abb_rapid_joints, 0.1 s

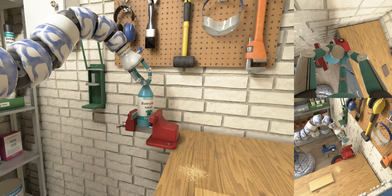R joints -49 18 8 21 -16 -35 121, 862 242 1127, 66 -1 -75, -2 -100 0, 18, tips 0 -37 146, 3 5 144, -7 4 144. Torso joints 662. Camera 559 -383 1171, 43 89 -17, 90 -43 2
MoveAbsJ [-48.6,17.9,8.2,20.9,-15.9,-34.7,120.5], vmax, fine, tool0;
g_MoveTo 17.7;
Set_thumb [0.0,-37.2,146.4];
Set_index [2.6,4.7,143.5];
Set_middle [-6.9,4.1,144.0];
Set_torso [661.8];

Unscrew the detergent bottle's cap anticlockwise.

MoveAbsJ [-42.1,16.8,6.5,22.8,-6.6,-34.3,108.6], vmax, fine, tool0;
g_MoveTo 20.5;
Set_thumb [0.0,-1.6,130.2];
Set_index [-20.0,-18.0,118.1];
Set_middle [20.1,-17.1,117.4];
